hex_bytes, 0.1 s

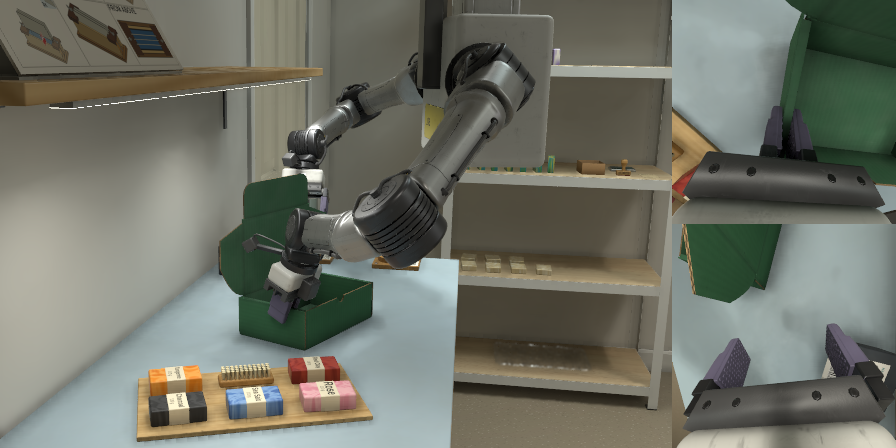R -77 349 1750, -7 87 -49, -99 0 13, 94. L -94 459 1380, -31 93 21, 55 0 83, 9. Base. Camera 524, 0 21 98, 100 -2 0

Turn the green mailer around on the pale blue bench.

8008008008008008000007BE80A7EA85B7FF719EE0800800800
